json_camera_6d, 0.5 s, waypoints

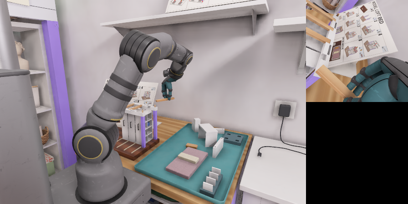R 69 -22 878, 3 97 25, -44 -21 87, 11, tips 13 25 105, 20 48 105, 5 49 105. Base. Camera 438, -2 -97 -26
{"arm": {"position": [0.069, -0.022, 0.878], "rotation": [-0.897, 0.138, -0.419, -0.440, -0.206, 0.874], "gripper": 0.011, "thumb": [0.013, 0.025, 0.105], "index": [0.020, 0.048, 0.105], "middle": [0.005, 0.049, 0.105]}, "base": [0.000, 0.000, 0.000]}

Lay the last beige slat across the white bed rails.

{"arm": {"position": [-0.022, -0.014, 0.864], "rotation": [-0.643, 0.212, -0.736, -0.765, -0.133, 0.630], "gripper": 0.000, "thumb": [0.013, 0.031, 0.103], "index": [0.019, 0.045, 0.105], "middle": [0.005, 0.047, 0.104]}, "base": [0.000, 0.000, 0.000]}
